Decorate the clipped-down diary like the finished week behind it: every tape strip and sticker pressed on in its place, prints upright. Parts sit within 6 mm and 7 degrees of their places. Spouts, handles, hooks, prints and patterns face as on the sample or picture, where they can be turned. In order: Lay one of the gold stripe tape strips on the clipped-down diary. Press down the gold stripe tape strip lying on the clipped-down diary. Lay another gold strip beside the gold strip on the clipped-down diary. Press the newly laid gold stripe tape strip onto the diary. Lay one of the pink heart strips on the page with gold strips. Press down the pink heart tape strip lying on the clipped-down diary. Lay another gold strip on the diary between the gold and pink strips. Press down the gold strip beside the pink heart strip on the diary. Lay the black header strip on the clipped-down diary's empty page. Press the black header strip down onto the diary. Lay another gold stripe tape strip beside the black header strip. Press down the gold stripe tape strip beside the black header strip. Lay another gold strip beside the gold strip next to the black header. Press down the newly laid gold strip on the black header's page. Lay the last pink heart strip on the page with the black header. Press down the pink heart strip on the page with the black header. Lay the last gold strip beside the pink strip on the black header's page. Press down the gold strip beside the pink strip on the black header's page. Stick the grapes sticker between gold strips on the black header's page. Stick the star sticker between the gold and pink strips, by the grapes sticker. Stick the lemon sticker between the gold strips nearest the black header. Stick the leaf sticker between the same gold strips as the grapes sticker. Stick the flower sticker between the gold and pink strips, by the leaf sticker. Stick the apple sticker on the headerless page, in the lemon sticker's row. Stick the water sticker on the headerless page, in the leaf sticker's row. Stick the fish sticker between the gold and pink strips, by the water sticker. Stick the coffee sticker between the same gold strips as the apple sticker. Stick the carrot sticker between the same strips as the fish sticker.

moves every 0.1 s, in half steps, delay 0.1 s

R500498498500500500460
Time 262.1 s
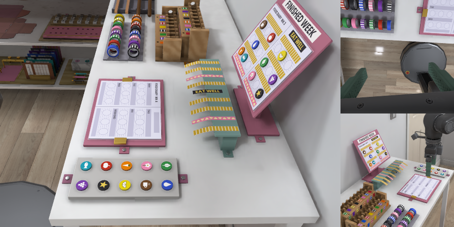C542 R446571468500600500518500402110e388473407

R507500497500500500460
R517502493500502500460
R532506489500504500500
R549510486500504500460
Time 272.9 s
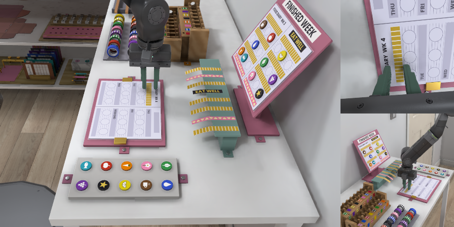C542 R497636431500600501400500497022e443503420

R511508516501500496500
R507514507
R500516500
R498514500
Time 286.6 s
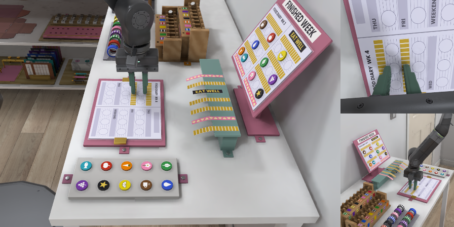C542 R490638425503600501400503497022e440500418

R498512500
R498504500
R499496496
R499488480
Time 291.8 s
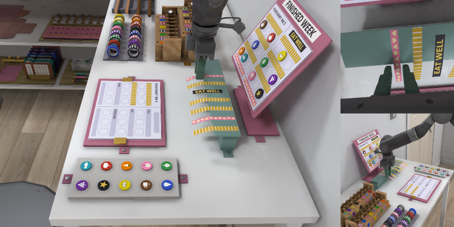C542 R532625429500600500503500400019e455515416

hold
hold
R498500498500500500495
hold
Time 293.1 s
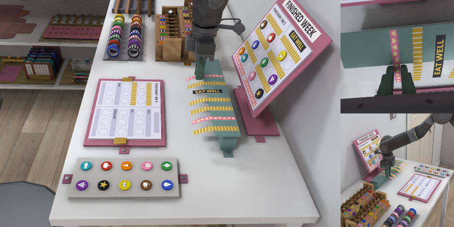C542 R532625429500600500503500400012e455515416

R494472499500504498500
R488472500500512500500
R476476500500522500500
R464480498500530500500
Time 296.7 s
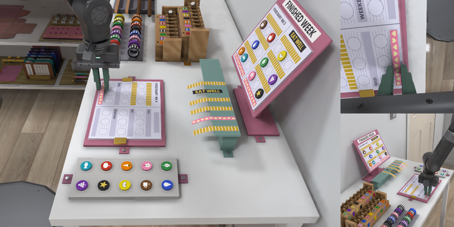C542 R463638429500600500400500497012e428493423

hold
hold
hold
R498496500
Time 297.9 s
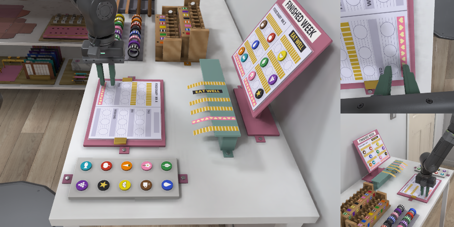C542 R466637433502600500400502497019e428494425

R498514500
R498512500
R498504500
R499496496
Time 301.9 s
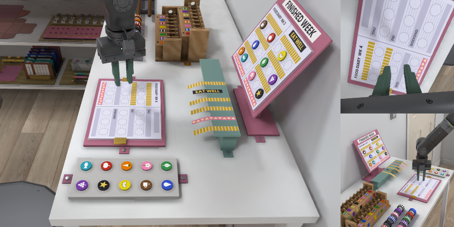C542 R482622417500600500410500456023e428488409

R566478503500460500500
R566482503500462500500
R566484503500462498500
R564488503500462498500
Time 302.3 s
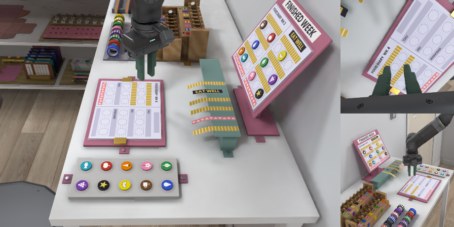C542 R497618418499600500427500432023e434491409

R564494505500462500500
R566498505500460500500
R566500505500460498500
R564502505500462498500
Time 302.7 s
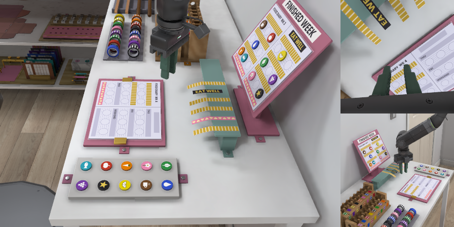C542 R511617419500600500451500413023e441497409

R564504505500462500500
R564504503500462500500
R556504503500462498500
R544502501500462498500
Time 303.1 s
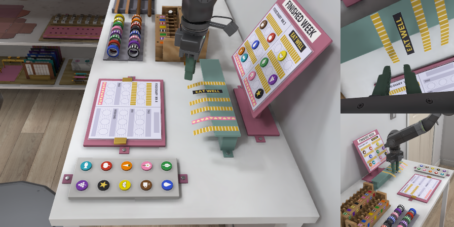C542 R526618420500600500478500403023e449505410

R530502501500464500500
R518502501500470500500
R508500501500482498500
hold
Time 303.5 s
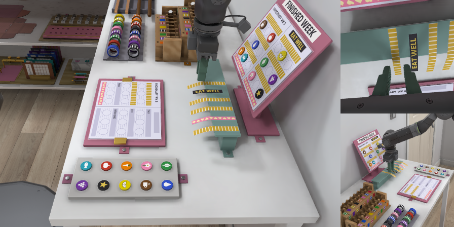C542 R532619420500600500502500400023e454510410

hold
hold
R498508500
R498518500
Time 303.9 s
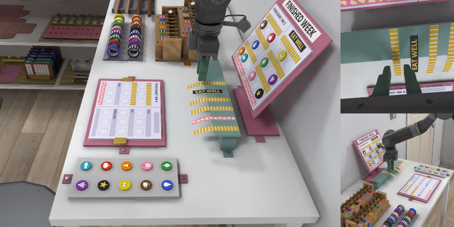C542 R532619420500600500503500400023e454510410

R498524500
R498522500
R498516500
R498512500
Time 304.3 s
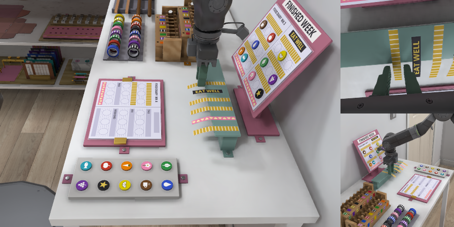C542 R532624420500600500503500400023e455513411

hold
hold
R498498500500500500495
hold
hold
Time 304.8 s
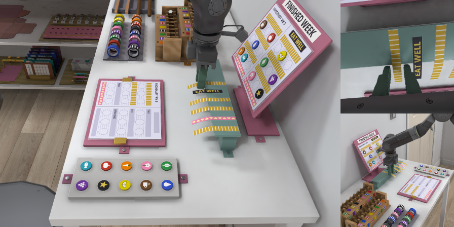C542 R532625420500600500503500400023e456514411

hold
R498498498500500500495
R498498498500500500495
R498498500500500500495
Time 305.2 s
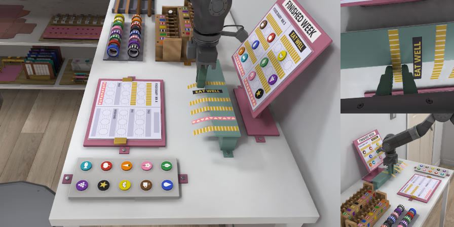C542 R532625420500600500503500400015e456514411

hold
R498496500
R498488500
R498478500
R494472499500504500500
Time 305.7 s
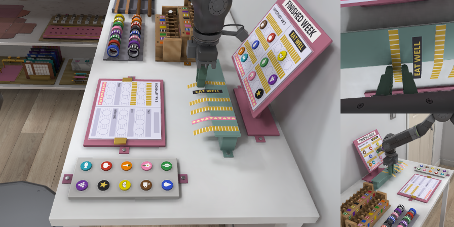C542 R532624420500600500503500400015e456513411

R490472500500510500500
R480476501500522500500
R469480503500532500500
R457488505500536500500
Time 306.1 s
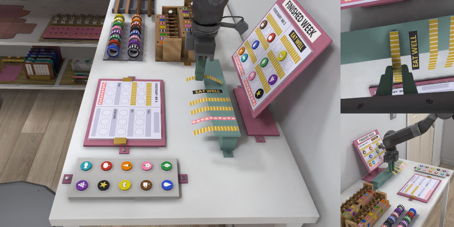C542 R530619421500600500494500400015e453509411

R448494507500536500500
R444498507500538500500
R444500509500538500500
R444500509500538500500
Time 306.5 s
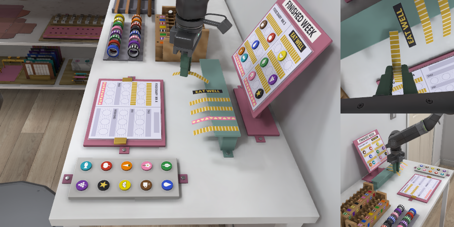C542 R520617422500600500467500406015e446503411

R444498507502538500500
R444498507502540500500
R444502507500540500500
R444510507500538500500
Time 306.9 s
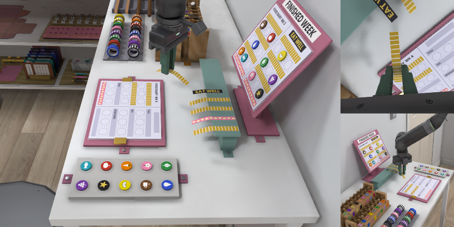C542 R508617424500600501441501419015e440497412

R444514507500538500500
R444522507500538502500
R444526507500538500500
R444530509500538500500
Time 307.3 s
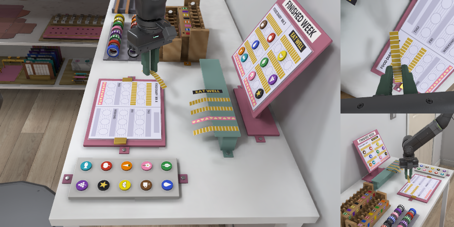C542 R496621426500600500420500440015e435494413

R444530507500538500500
R444530507500538500500
R446528507500538500500
R452520506502538500500
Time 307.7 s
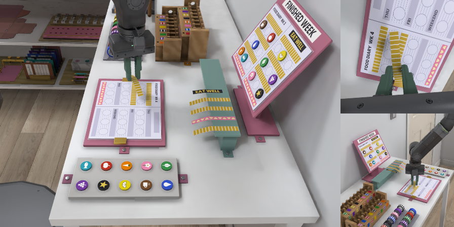C542 R484628427500600500406500465015e432493417

R459514505502538500500
R469508503500532500500
R479504503500522500500
R490500500500510500500
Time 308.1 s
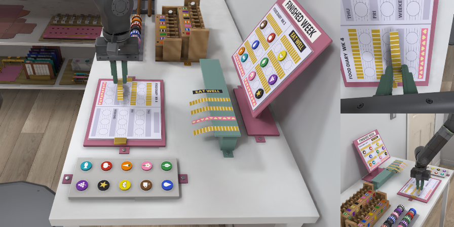C542 R475632429500600500400500492015e430492419

hold
R498498498500500500500
hold
R498500500
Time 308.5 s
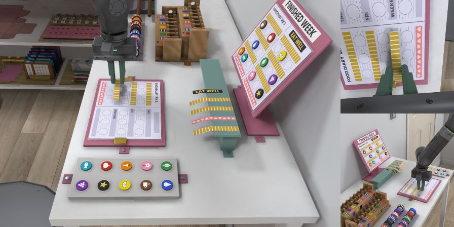C542 R474632429500600500400500497015e430492419

R498508500
R498518498
R498524498
R498524498
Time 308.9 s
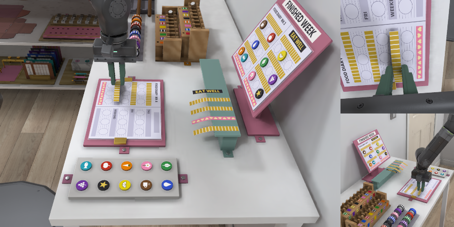C542 R474634429500600500400500497015e431494420

R498516500
R498510500500500500510
R498504498500500500507
hold
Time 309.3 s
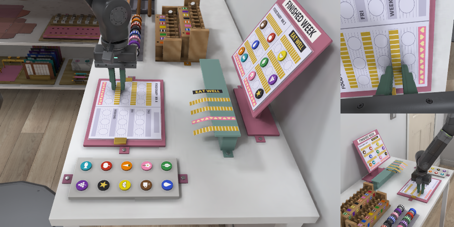C542 R474638429500600500400500497015e433496422

hold
R498498500
R498490500
R502484502
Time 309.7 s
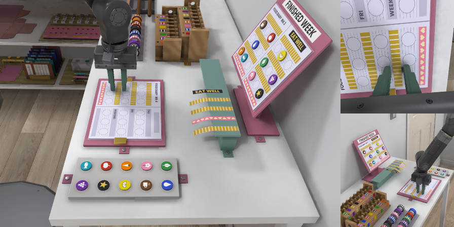C542 R474638429500600500400500497022e434496422

R508486512500500498500
R517492521501500496500
R517500521501500496500
R512508514
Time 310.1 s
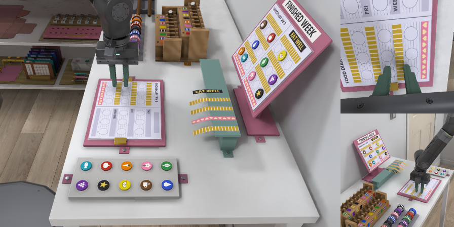C542 R476636432501600500400501497022e432496422

R505514507500500498500
R502516502
R498514500
R498510498
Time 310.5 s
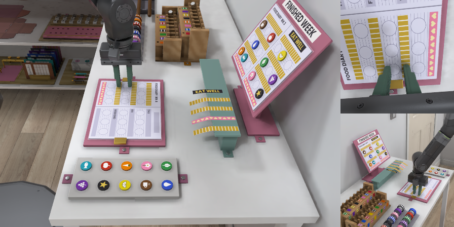C542 R478638434502600500400502497022e434498425

R498504498
R499494494
R500488478
R500486462
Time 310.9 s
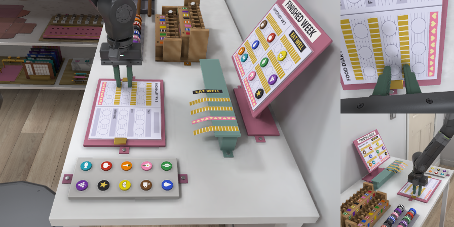C542 R478638434502600500400502497022e434498424

R499492457
R498502463
R500510478
R499514492
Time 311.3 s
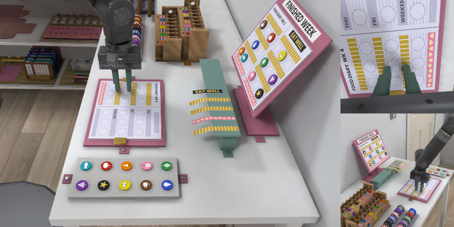C542 R478637426502600500400502497022e435496419

R498512498
R498510500
R498504500
R499494496
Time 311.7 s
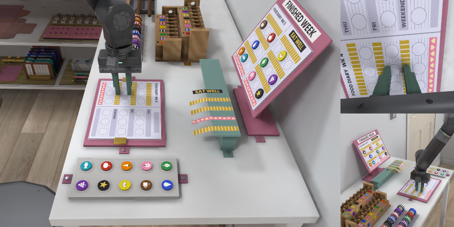C542 R478638425502600500400502497022e436497420

R497488479
R498486461
R499492457
R500502464
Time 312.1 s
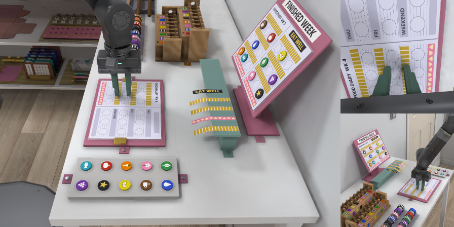C542 R478637421502600500400502497022e435495417

R499510480
R499514492
R498512500
R498510500
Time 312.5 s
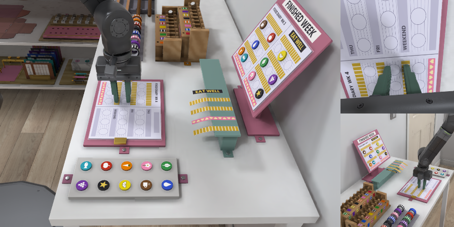C542 R478638416502600500400502497022e438496414

R498514500499500506500
R498516500500500510500
R498516500499500504500
R498516500500500498500
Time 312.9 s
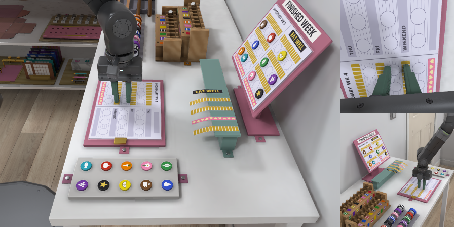C542 R478639416498600500400498497022e439497414

R498516500500500498500
hold
hold
R498498500
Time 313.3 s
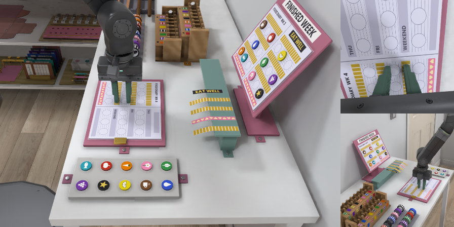C542 R478639416499600500400499497022e439497414

R498480500500498498500
R504460499500488498500
R513450498500474498500
R525452496500466500500
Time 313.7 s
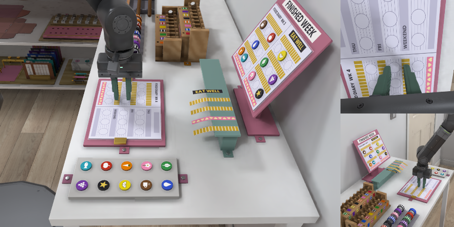C542 R479635416500600500400500493022e436494413

R535456496500462500500
R545460496500462500500
R549464496500462500500
R554468495500462500500
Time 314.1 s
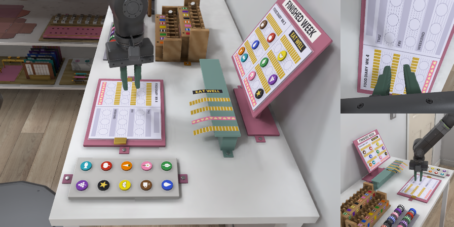C542 R486625415500600500406500466022e433491409

R554472493500460500500
R554478495500460500500
R554482495500462498500
R554486495500462498500
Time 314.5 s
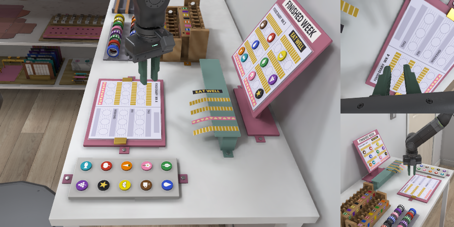C542 R498619414499600500420500440022e436492407

R554490495500462500500
R554494495500462500500
R554496495500460498500
R554498495500460498500
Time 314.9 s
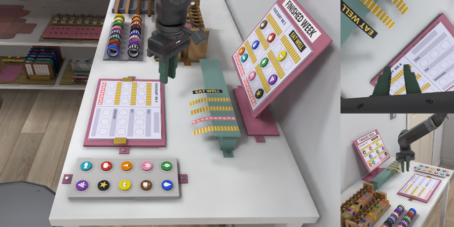C542 R511617413499600500441500420022e442497406

R554502495500462500500
R554504493500462500500
R552504495500462500500
R543504495500462498500
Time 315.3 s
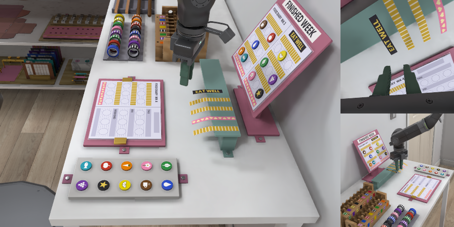C542 R523617412499600500467500406022e449503406

R535504496500462498500
R525502496500464500500
R516502499500468500500
R506500499500482498500
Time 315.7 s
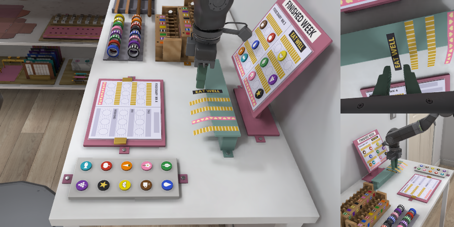C542 R531618411499600500495500400022e454509406

R500498500
R498498500500500500500
R498498500
hold
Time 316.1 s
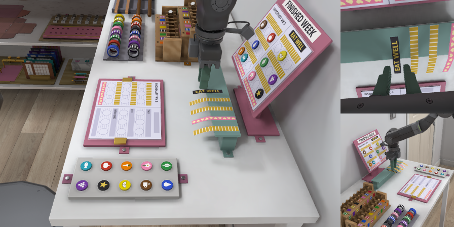C542 R532619411500600500503500400022e454509406

R498500500
R498508500
R498516500
R498522500
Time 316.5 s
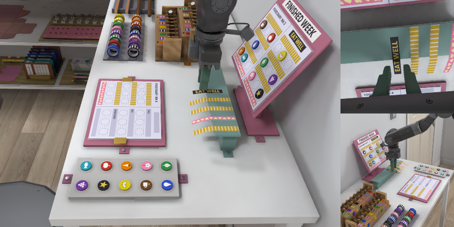C542 R532620411500600500503500400022e455510406

R498522500
R498518500
R498512500
hold
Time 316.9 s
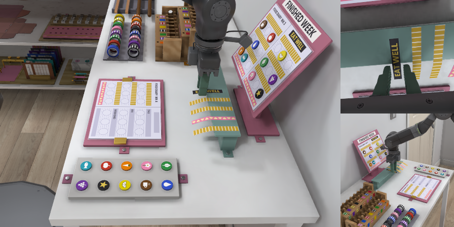C542 R532624411500600500503500400022e456512406

hold
R498498500500500500495
hold
hold
hold
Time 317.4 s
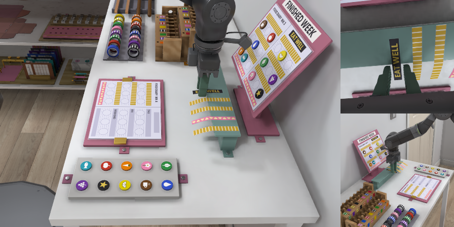C542 R532625411500600500503500400017e457513407

R498500500500500500495
hold
R498500498500500500495
hold
R498498500
R498488500
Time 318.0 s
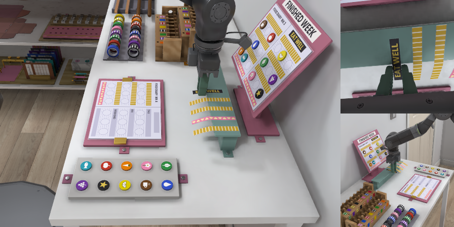C542 R532625411500600500503500400015e457513407

R498478500
R496472497500504498500
R494472497500512498500
R489474496500522500500
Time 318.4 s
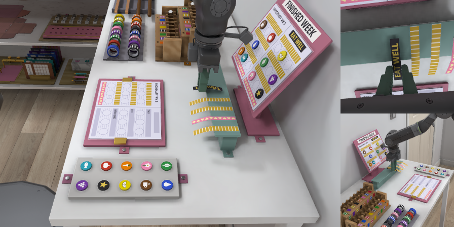C542 R532621411500600500501500400015e455511406

R485480493500530500500
R479488490500534500500
R473496489500538500500
R469500489500538500500
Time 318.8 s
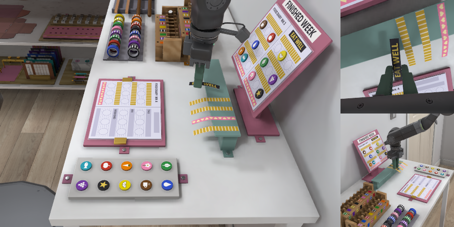C542 R528617410500600500478500403015e452507405

R469498489500538500500
R469498489500540500500
R471498489500540500500
R472498487500538500500
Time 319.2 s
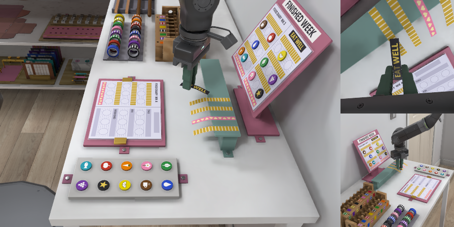C542 R522617407500600500450500414015e449503404

R470498487500538500500
R469498489500538500500
R469500489500538500500
R471500489500538500500
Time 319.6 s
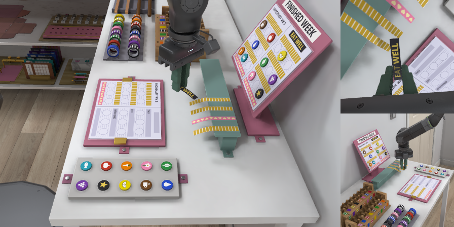C542 R516617405500600500427500432015e446499402

R472500487500538500500
R470508487500538500500
R471520489500538500500
R471536489500538500500
